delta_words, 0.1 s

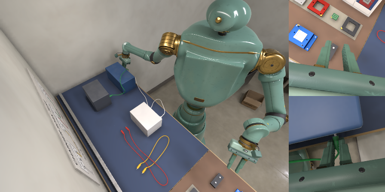R -224 926 1089, -25 95 -19, -61 0 79, 10. L 379 763 188, -33 76 -55, -86 -1 51, 24. Base. Camera 1778, -3 77 63, 100 3 0

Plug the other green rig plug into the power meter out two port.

R left 6 near 3 tipaway 0 close 10 L right 0 B500500500
